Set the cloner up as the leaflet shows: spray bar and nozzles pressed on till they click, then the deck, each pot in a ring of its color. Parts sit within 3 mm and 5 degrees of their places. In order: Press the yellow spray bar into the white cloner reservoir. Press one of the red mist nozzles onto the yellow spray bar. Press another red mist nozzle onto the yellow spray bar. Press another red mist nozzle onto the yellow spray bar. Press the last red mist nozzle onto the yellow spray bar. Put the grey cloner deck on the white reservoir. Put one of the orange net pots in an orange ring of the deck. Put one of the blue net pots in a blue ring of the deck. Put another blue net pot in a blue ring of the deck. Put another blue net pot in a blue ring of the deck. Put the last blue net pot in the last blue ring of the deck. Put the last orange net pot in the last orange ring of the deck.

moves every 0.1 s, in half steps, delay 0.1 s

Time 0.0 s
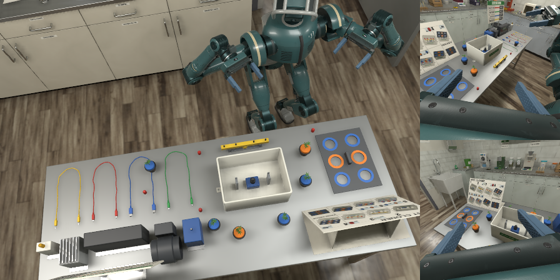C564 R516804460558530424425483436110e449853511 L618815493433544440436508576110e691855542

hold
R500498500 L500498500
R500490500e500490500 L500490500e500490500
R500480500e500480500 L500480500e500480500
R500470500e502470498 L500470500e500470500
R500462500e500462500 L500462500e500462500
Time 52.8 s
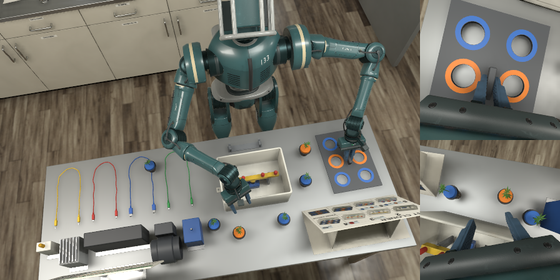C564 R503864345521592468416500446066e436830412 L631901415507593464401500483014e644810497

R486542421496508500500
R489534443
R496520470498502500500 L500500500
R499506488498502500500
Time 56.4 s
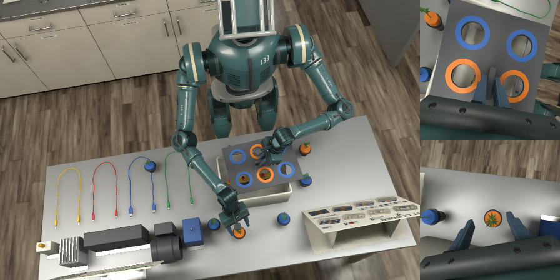C564 R501873327519591464413500452066e447827408 L523859394464593492479500598014e608827438

L462510458498508500500
L483516477500504500500
L496512492
hold
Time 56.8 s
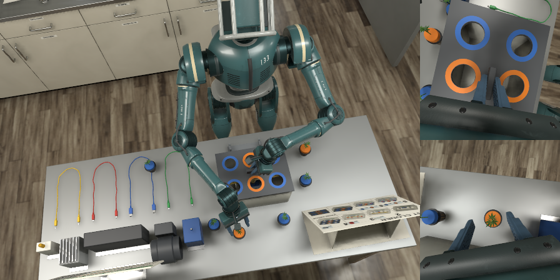C564 R501873327520591464413500452066e447827408 L516861387464593495486500599014e597826432

hold
hold
L500514500
L500530502500502500500
L500532502
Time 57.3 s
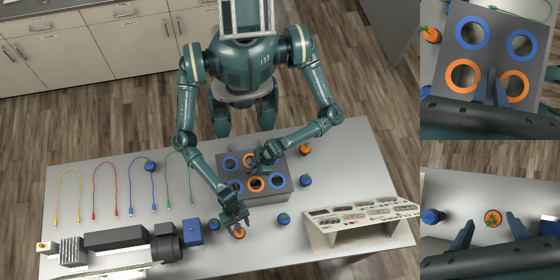C564 R501873327520591464413500452066e447827408 L516863387464593494485500599014e597826432

L502522500
L502510500
hold
hold
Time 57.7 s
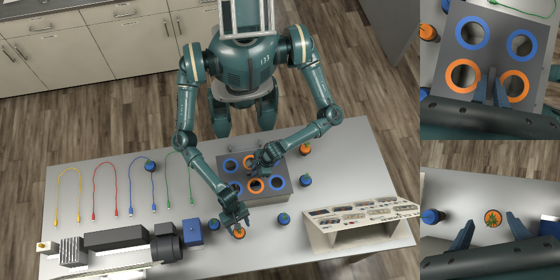C564 R501873327520591464413500452066e447827408 L516868387464593495486500599014e597828433

L500502500500500500515
L500500500500500500513
hold
hold
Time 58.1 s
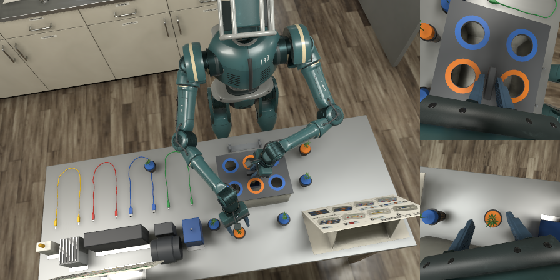C564 R501873327520591464413500452066e447827408 L516868387464593495486500599027e597828433

hold
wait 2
R498528498 L500478500
R498554498 L500460500500498500500
R498574500 L506462500500492500500
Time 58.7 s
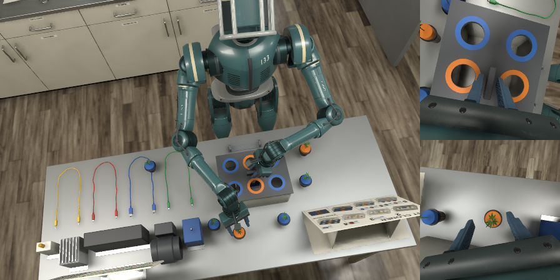C564 R501875327520591464412500452066e447827409 L516866387464593495486500599027e597828433

R500570500 L520476503500484500500
R500560502 L552474507500476500500
R500538500500500500460 L580468510500470500500
R500520500500500500460 L599468513502466500500
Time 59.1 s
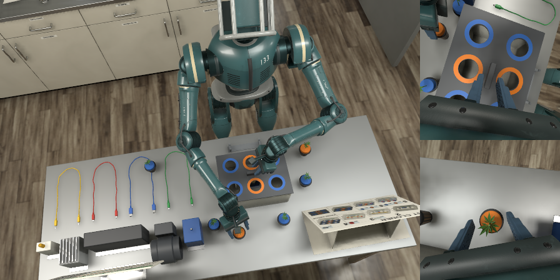C564 R500889327520591465413500452066e451831410 L521859388465593491476500597027e602825434

R502508500500500498460 L605474518502466500539
R500502500500500500460 L603484520502464500500
R498500500500500500490 L599494519502464498500
R498500500500500500490 L593504519502462498500
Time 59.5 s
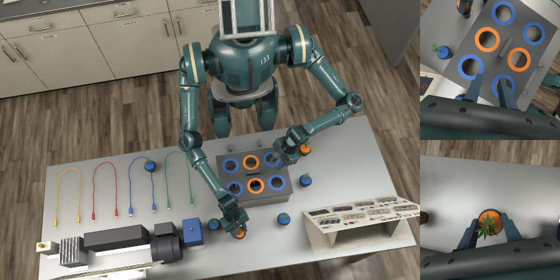C564 R500892327520591465413500451045e452832411 L542854391468593483452500588037e618823445

R500500500500500500490 L587510519502462500500
L583516520502462500500
L581520520500462498500
L581522520500462498500
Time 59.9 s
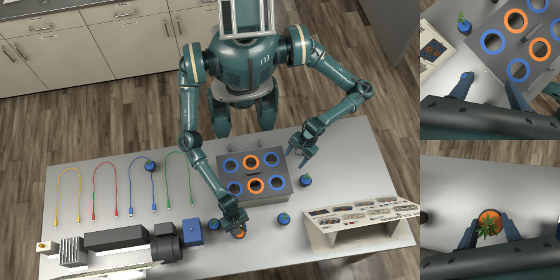C564 R500892327520591465413500451045e452832411 L561855396474593475430499571066e630822458

L583522520502462500500
L587520521502462500500
L589518523500464498500
L591514525500464498500
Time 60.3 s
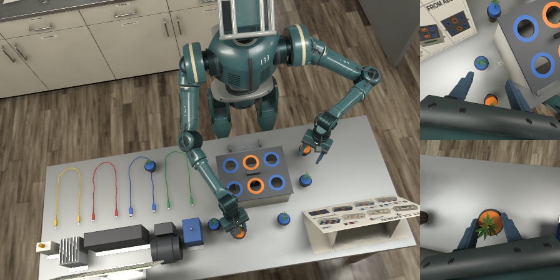C564 R500892327520591465413500451045e452832411 L579860400482594470413499549066e638818473

L595514525502462500500
L597512527502462500500
L598508531502462498500
L598504533500462498500
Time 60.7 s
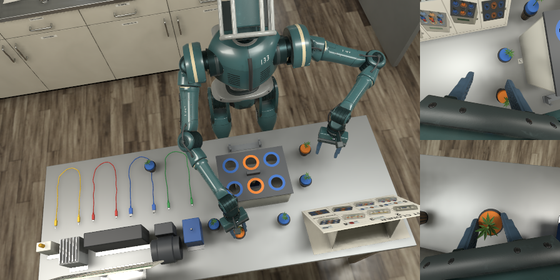C564 R500892327520591465413500451045e452832411 L599863406491594466403499524066e644810488

L594500533500464500500
L579498528500470500500
L559498521502478500500
L531500512502488500500
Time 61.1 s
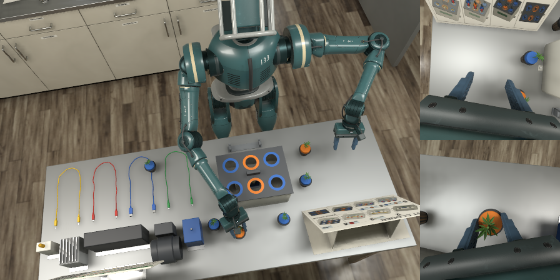C564 R500892327520591465413500451045e452832411 L618863412500594465400500498066e646799500

hold
hold
hold
R500472502500496500500
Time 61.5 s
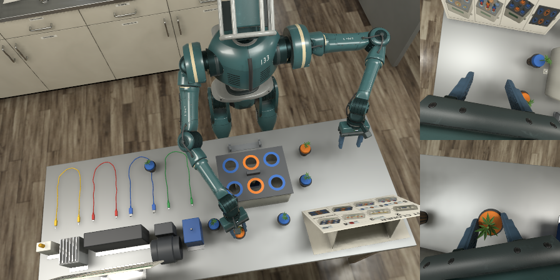C564 R500892327520591465413500451045e452832411 L622863414502594466400500493066e646797502

R502442506500492500500
R509416517500486500500
R516406529500480500500e466486496
R524404541500474500500
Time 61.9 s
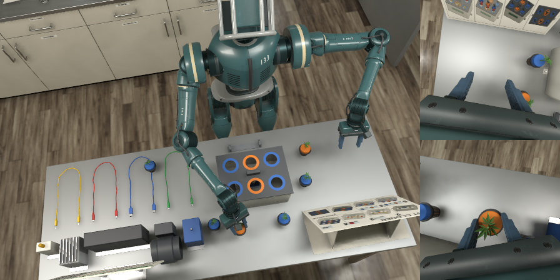C564 R502879329522591466416500445045e447830410 L622863414502594466400500493066e646797502

R527408550502472500500
R529410554502470500500
R529412556502470500500
R532424568502470498500
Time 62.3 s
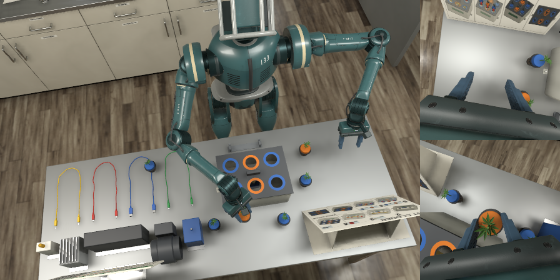C564 R507860340528591471429500429045e441826409 L622863414502594466400500493066e646797502

R536440580502472498500
R539464592500476500500
R539484596500480500500
R535502592502484500500
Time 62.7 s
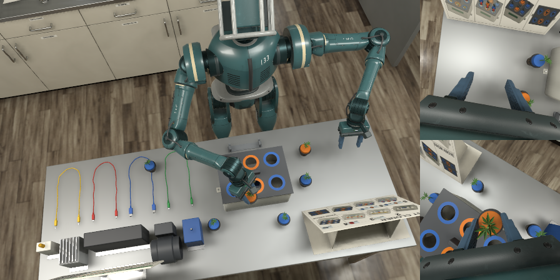C564 R514849357533591477443499418045e437824409 L622863414502594466400500493066e646797502

R532510582502486500500e497526514
R521518555502488500500
R511520525502492498500
R504516508
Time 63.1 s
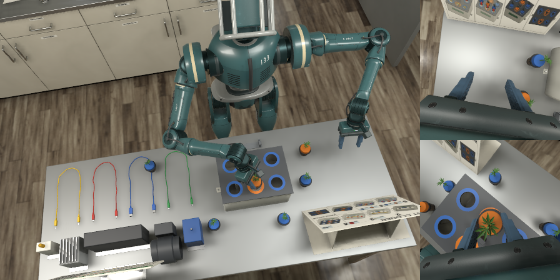C564 R519852371535592480451500413045e436829411 L622863414502594466400500493066e646797502

hold
hold
hold
R502520500
R502542500
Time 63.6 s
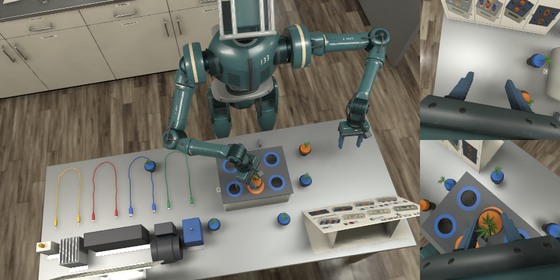C564 R520853372536591481452501412045e436830412 L622863414502594466400500493066e646797502

R502554502
R500548500
R500536500
R500524500
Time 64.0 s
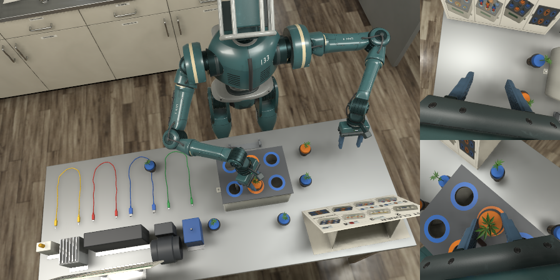C564 R520863372536591481452501412045e436833414 L622863414502594466400500493066e646797502

R500512500
hold
hold
hold
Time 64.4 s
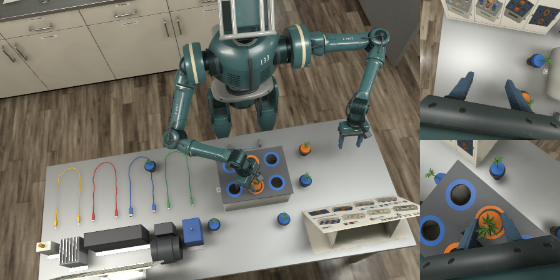C564 R520866372536591481452501412045e435835415 L622863414502594466400500493066e646797502

R500498500500500500517
hold
hold
hold
hold
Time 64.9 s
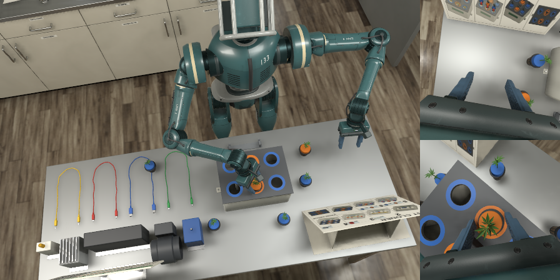C564 R520866372536591481452501412062e435834415 L622863414502594466400500493066e646797502

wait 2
R500472500 L479500477500502500500
R500442500 L457500450500506500500
R498424496500498500500 L436502428500508500500
R488426491500496502500 L428500418500510498500e479572403
